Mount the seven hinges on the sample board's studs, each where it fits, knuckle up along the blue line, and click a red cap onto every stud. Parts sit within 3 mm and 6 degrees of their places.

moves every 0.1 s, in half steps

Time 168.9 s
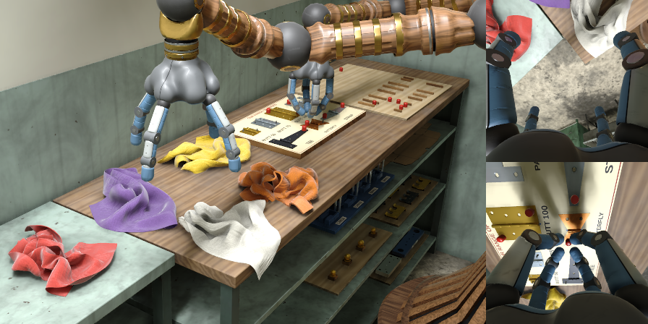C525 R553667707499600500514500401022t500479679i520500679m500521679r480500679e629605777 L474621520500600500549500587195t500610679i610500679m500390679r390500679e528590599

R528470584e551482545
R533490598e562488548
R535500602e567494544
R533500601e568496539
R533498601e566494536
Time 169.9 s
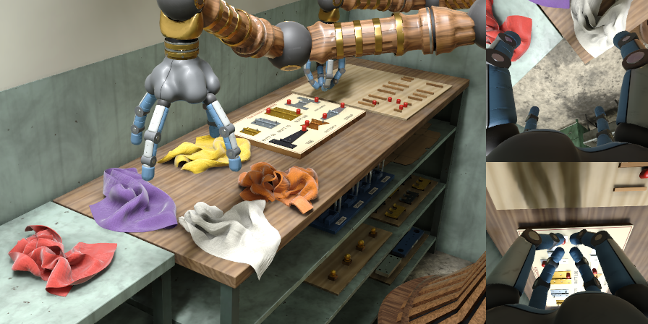C525 R570665762500600500514500401022t500479679i520500679m500521679r480500679e666600798 L474620520500600500549500587195t500610679i610500679m500390679r390500679e528590599

R533498601e553492516
R533500601e549490514
R533498601
R533498601
R534498599
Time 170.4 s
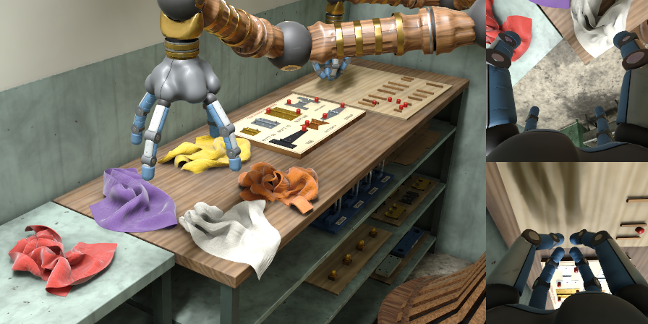C525 R579665789500600500514500401022t500479679i520500679m500521679r480500679e682598802 L474620520500600500549500587195t500610679i610500679m500390679r390500679e528590599

R534500599e532488506
R533500601e528486506
R533498601e524488505
R533498598e518494503
R533498598e513492502
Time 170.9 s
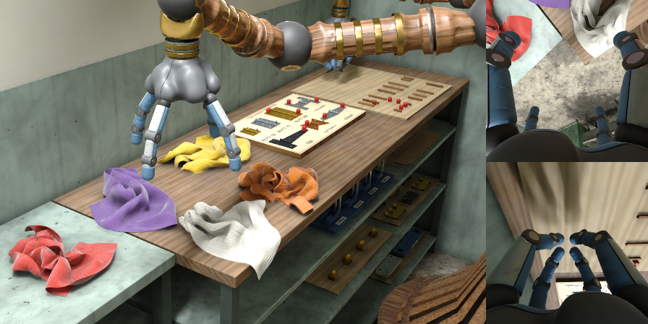C525 R587665817500600499514499401022t500479679i520500679m500521679r480500679e691595804 L474620520500600500549500587195t500610679i610500679m500390679r390500679e528591599

R533498598e508488503
R534498599e503490502
R534498599e496492502
R533500598e489492502
R531506597e484492501
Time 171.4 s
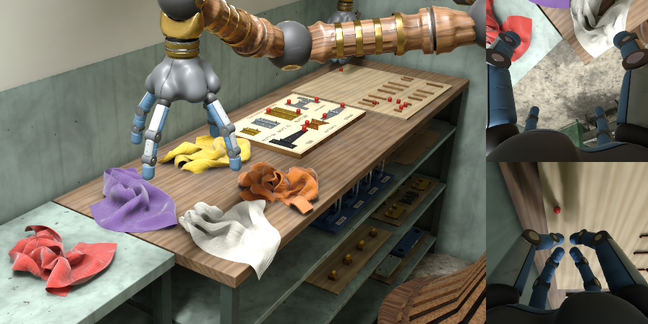C525 R596665845500600499514499401022t500479679i520500679m500521679r480500679e693592804 L474620520500600500549500587195t500610679i610500679m500390679r390500679e528590599

R528514587e477496501
R519526559
R510532530
R504522508
R501506498
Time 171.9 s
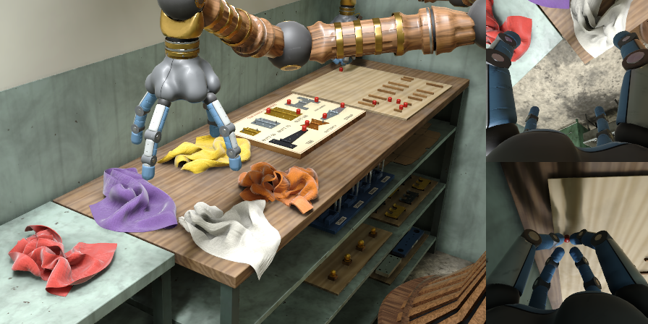C525 R599672856500600500514500401022t500479679i520500679m500521679r480500679e690594804 L474620521500600500549500587195t500610679i610500679m500390679r390500679e528590599

hold
hold
hold
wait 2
R500498497
hold
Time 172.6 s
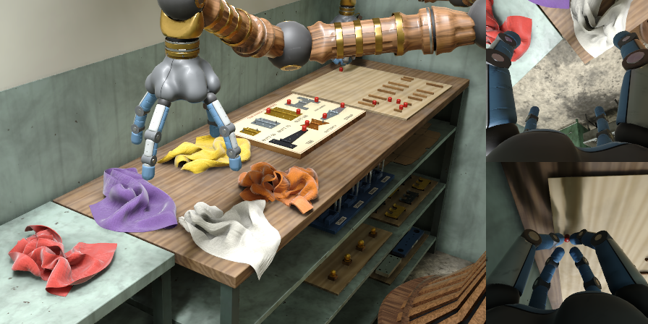C525 R599671856500600500514500401022t500479679i520500679m500521679r480500679e690594804 L474620520500600500549500587195t500610679i610500679m500390679r390500679e528590599

hold
hold
R501514498
R501530498
R501532498
R501524498
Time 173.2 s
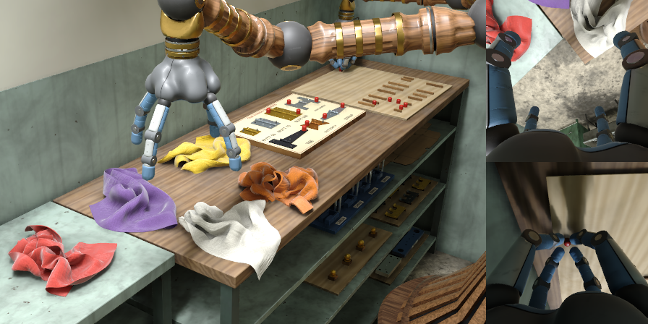C525 R599676856500600500514500401022t500479679i520500679m500521679r480500679e689597803 L474620520500600500549500587195t500610679i610500679m500390679r390500679e528590599

R502512497
R504502498
hold
Rt500502500i497500500m500497500r502500500
Rt500505500i495500500m500495500r505500500
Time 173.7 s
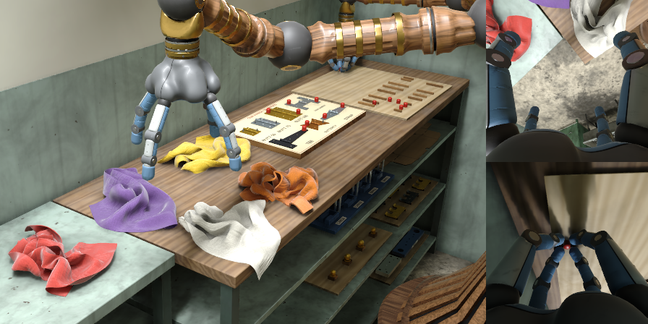C525 R599678856500600500514500401020t500480679i519500679m500519679r480500679e690598803 L474620520500600500549500587195t500610679i610500679m500390679r390500679e528590599

Ri495500500m500495500
Rt500505500i495500500m500494500r505500500
Rt500505500i495500500m500494500r505500500
Rt500501500i499500500m500499500r501500500
Rt500508494i486500491m500486491r514500491
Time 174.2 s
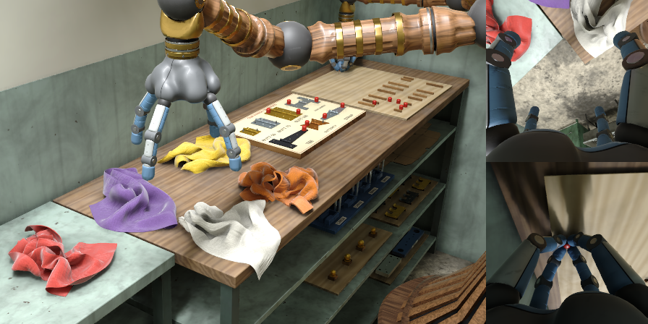C525 R599678856500600500514500401011t500484680i515500680m500515680r484500680e690597803 L474620520500600500549500587195t500610679i610500679m500390679r390500679e528590599

Rt500517488i473500481m500474481r526500481
Rt500524483i465500473m500465473r534500474
Rt500523485i467500475m500467475r533501476
R501498498m500468476
hold
hold
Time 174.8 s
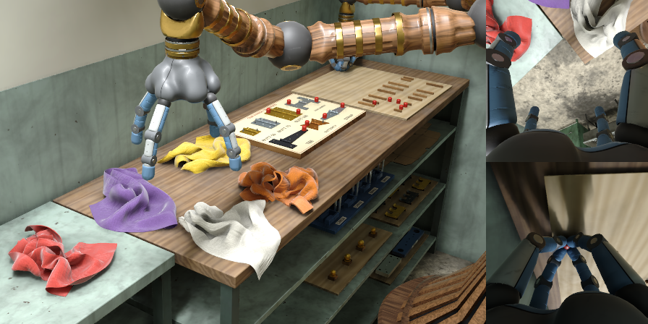C525 R599678856500600500514500401007t500486678i513500678m500513678r486500678e689598803 L474620520500600500549500587195t500610679i610500679m500390679r390500679e528590599

R501474498
R500448493e498472506
R495434466
R488438439
R481460414
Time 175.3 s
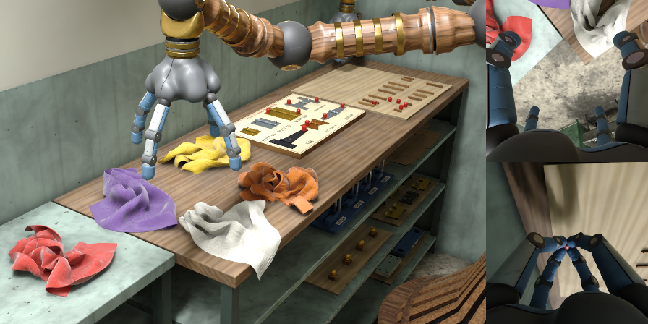C525 R598666849500600501514501401007t500486678i513500678m500513678r486500678e693592804 L474620520500600500549500587195t500610679i610500679m500390679r390500679e528590599

R477486399e503504500
R476500394e496506499
R476500394
R476500394
R476500394
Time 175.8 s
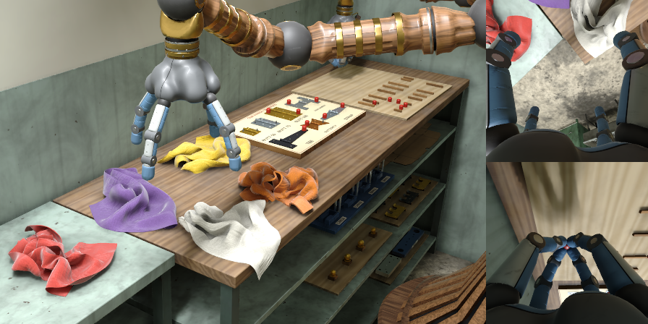C525 R591665822500600501514501401007t500486678i513500678m500513678r486500678e695595804 L474620520500600500549500587195t500610679i610500679m500390679r390500679e528590599

R477500392e475512497
R477500392e470508498
R476500394e464510496
R475500395e458514494
R477498396e456514493
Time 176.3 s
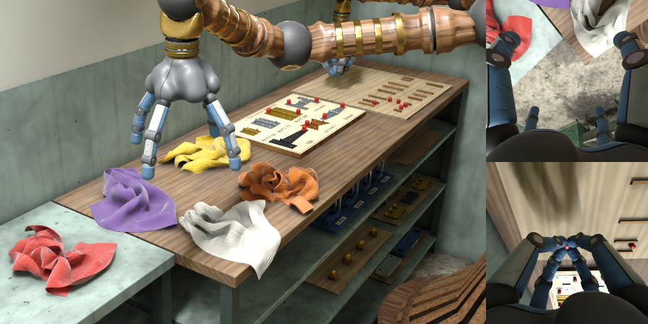C525 R584665792500600501514501401007t500486678i513500678m500513678r486500678e689597803 L474620520500600500549500587195t500610679i610500679m500390679r390500679e528590599

R479498396e451514492
R478498395e447512491
R478500395e444512489
R478500395
R478500395
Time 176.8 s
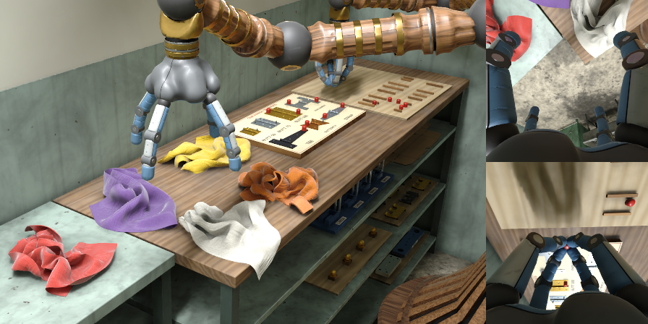C525 R578665764500600501514501401007t500486678i513500678m500513678r486500678e675600800 L474620520500600500549500587195t500610679i610500679m500390679r390500679e528590599

R477500396
R477498396e428508477
R479498396e426508473
R478498397e424508469
R478500397e422508465
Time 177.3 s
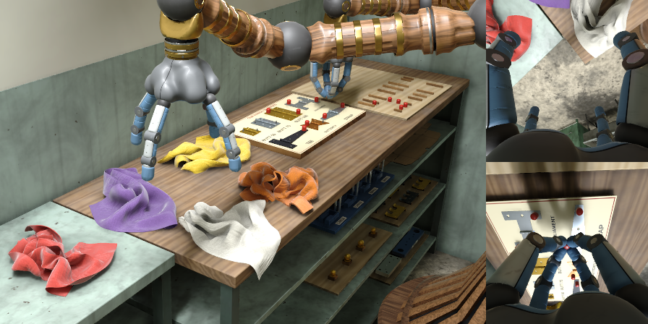C525 R571665735500600501514501401007t500486678i513500678m500513678r486500678e656603794 L474620520500600500549500587195t500610679i610500679m500390679r390500679e528590599

R478500397
R479510400
R482520410
R489532440
R496536472
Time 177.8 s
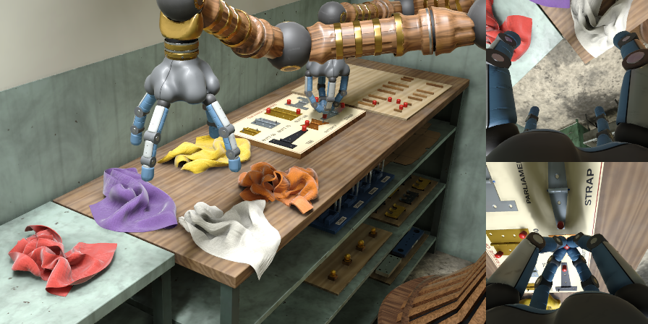C525 R565669710500600501514501401007t500486677i513500678m500513678r486500678e639607783 L474621520500600500549500587195t500610679i610500679m500390679r390500679e528590599

R500524493
hold
hold
R503498500
R503500500
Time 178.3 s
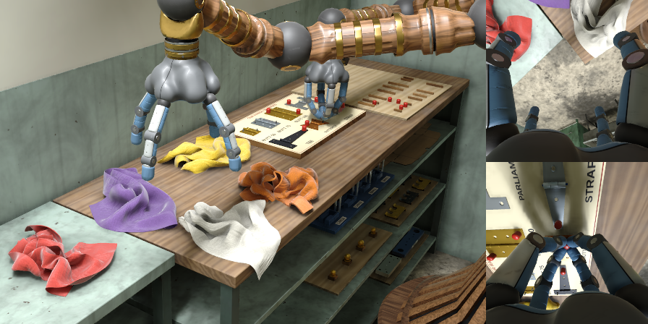C525 R565672709500600500514500401007t500486677i513500678m500513678r486500678e639609783 L474620520500600500549500587195t500610679i610500679m500390679r390500679e528590599

R503504502i468499476m501468476r532501477
R503510502
R502512501
R503510500t500517490i475499483m501475483r525501484
R503506500t500506497i491500495m500491495r509500495
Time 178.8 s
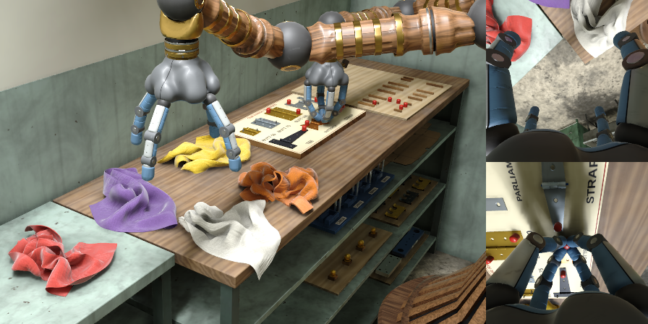C525 R565675709500600500514500401007t500486678i513500678m500513678r486500678e639611782 L474620520500600500549500587195t500610679i610500679m500390679r390500679e528590599

Rt500499500i501500500m500501500r499500500
Rm500501500r499500500
Rt500498499i501500499m500501499r498500499
Rt500498499i502500499m500502499r498500499
Rt500497499i503500499m500503499r497500499
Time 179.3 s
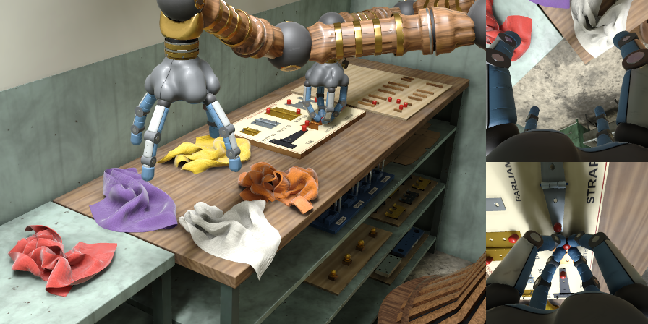C525 R565675709500600500514500401013t500483677i516500678m500516678r483500677e639611782 L474620520500600500549500587195t500610679i610500679m500390679r390500679e528590599

Rt500498500m500503500r498500500
Ri503500501m500503501r498500501
Rt500499501i503500501m500503501r498500501
Rt500499501
Rt500499501
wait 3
R503498502
hold
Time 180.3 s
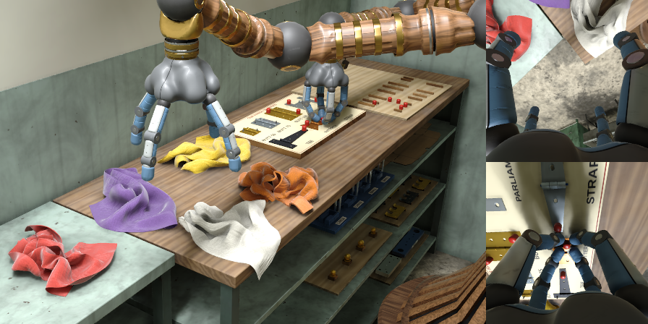C525 R565675710500600500514500401021t500480679i520500678m500520678r480500678e639611782 L474620520500600500549500587195t500610679i610500679m500390679r390500679e528590599

Rt500499500
R504500501
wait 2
R502478501e492484501
R508458503
R530450517500508500500
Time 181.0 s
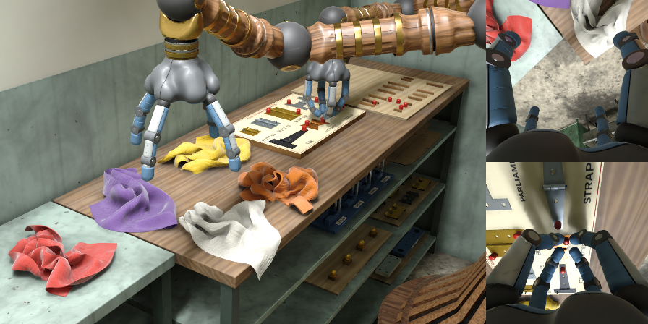C525 R566670710500600500513500401022t500479679i520500678m500520679r480500678e639608783 L474620520500600500549500587195t500610679i610500679m500390679r390500679e528590599

R554454534500516500500
R575472547500520500500
R586490555498522499500e583482546
R590498556500524497500e588460552
R592500557500524497500e595476542
